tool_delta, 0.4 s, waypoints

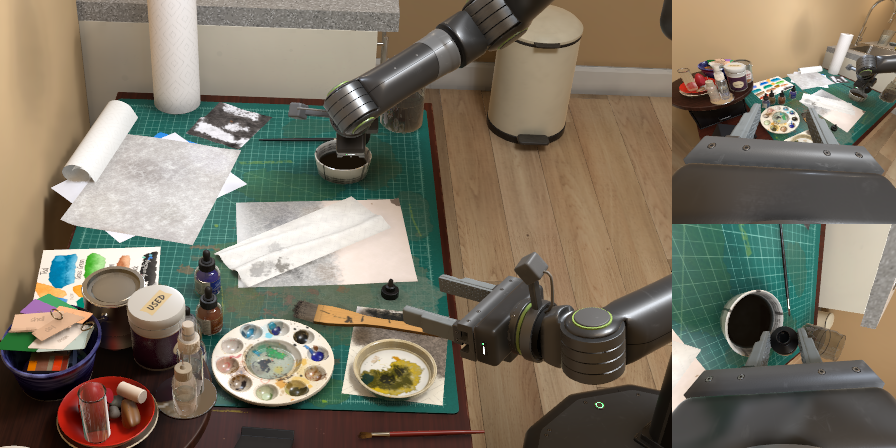R 65 1039 1655, 5 68 73, -2 -73 69, 38. L 145 860 1006, -77 23 60, 61 1 79, 65. Camera 1118, 2 60 80, 100 -4 0

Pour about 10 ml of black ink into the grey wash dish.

R501500498481483483490 L500501500500500500500
